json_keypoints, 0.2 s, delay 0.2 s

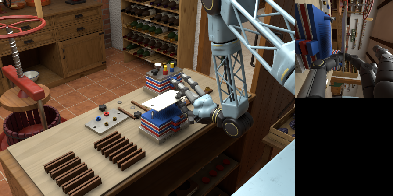R 701 -224 177, 100 3 -7, 7 0 100, 0, tips 0 -12 175, 30 94 176, 0 9 177, -30 99 175. Base. Camera -8 564 810, 65 -56 -51, -66 -75 -1
{"arm": {"points": [581.4, -228.1, 185.3, 700.3, -224.1, 166.5, 701.7, -224.1, 186.5], "thumb": [0.0, -11.9, 174.6], "index": [30.3, 94.2, 175.8], "middle": [0.0, 8.6, 177.4], "ring": [-30.3, 99.4, 174.8]}, "base": [0.0, 0.0, 0.000]}

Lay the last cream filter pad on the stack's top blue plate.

{"arm": {"points": [582.9, -229.6, 177.3, 701.7, -222.9, 158.8, 703.2, -223.0, 178.7], "thumb": [0.0, 8.4, 164.4], "middle": [0.0, -24.0, 157.8], "ring": [-30.3, 99.1, 174.9]}, "base": [0.1, 0.0, 0.000]}
